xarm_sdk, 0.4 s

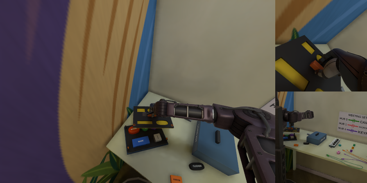R 499 32 898, 1 0 -100, 95 31 1, 9, tips 13 28 105, 20 49 105, 6 48 106, -8 35 47, -18 35 43. Base. Camera 133 22 1395, 73 21 -65, 28 -96 0
arm.set_servo_cartesian([499.0, 32.0, 898.0, 179.6, 0.2, 108.3])
arm.set_gripper_position(90)
arm.move_thumb(13.1, 27.6, 105.0)
arm.move_index(20.4, 49.1, 105.3)
arm.move_middle(6.0, 48.3, 105.8)
arm.move_ring(-8.0, 35.4, 47.2)
arm.move_little(-18.5, 34.7, 42.6)
base.move(0.0, 0.0, 0.0)

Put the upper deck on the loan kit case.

arm.set_servo_cartesian([416.5, 52.3, 888.7, 180.3, 0.1, 118.5])
arm.set_gripper_position(0)
arm.move_thumb(13.7, 41.6, 100.5)
arm.move_index(19.4, 44.1, 103.7)
arm.move_middle(4.7, 40.6, 102.5)
arm.move_ring(-8.1, 35.1, 47.6)
arm.move_little(-18.3, 34.7, 42.5)
